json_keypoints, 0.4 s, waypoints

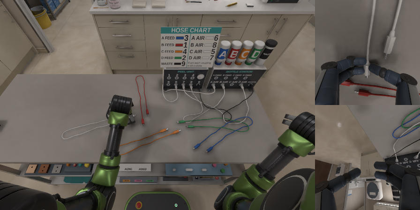R 412 -583 1010, 61 -32 -72, 42 91 -5, 27, tips 0 -22 129, 12 21 131, -12 21 131. L 529 146 849, 3 -9 -100, 94 35 0, 5, tips 0 11 126, 12 -10 129, -12 -12 130. Base. Head 0 54. Camera 104 -1 1566, 58 0 -81, 0 -100 0
{"right": {"points": [338.3, -543.7, 1096.3, 402.0, -603.7, 1011.0, 421.5, -561.3, 1008.5], "thumb": [0.0, -22.5, 129.5], "index": [11.5, 21.4, 130.7], "middle": [-11.5, 21.3, 130.7]}, "left": {"points": [525.7, 157.1, 968.4, 541.0, 150.0, 848.9, 518.0, 141.4, 849.0], "thumb": [0.0, 10.7, 126.5], "index": [11.5, -10.1, 129.1], "middle": [-11.5, -11.9, 129.8]}, "base": [0.0, 0.0, 0.000], "head": [-0.002, 0.950]}

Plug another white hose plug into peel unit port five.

{"right": {"points": [338.6, -543.6, 1096.3, 402.3, -603.6, 1011.0, 421.8, -561.3, 1008.6], "thumb": [0.0, -22.2, 129.4], "index": [11.5, 20.7, 130.8], "middle": [-11.5, 21.9, 130.7]}, "left": {"points": [511.9, 144.0, 1016.0, 524.7, 136.0, 896.5, 506.0, 129.0, 896.6], "thumb": [0.0, -6.4, 114.2], "index": [11.5, 4.5, 121.0], "middle": [-11.5, 3.7, 121.3]}, "base": [0.1, 0.0, 0.000], "head": [0.001, 0.950]}
